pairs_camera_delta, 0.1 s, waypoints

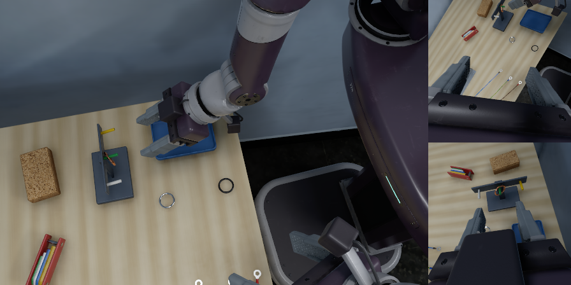R -120 -12 756, -74 37 56, -18 -91 36, 54. L 71 149 507, -57 -6 82, 77 -36 52, 94. Camera 887, -1 -36 -93

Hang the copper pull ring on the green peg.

done
